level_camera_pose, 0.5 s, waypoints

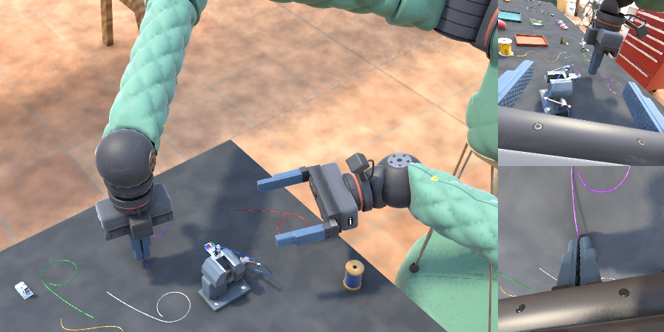R -182 893 751, 0 100 -1, 92 0 40, 2. L 38 793 746, -97 11 -22, -22 0 98, 110. Camera 1724, 0 68 73, 100 0 0
R454723438500600499592500540002 L509698437403511478478500598110

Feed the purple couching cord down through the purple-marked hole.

R454719438501600499594500534006 L509698436
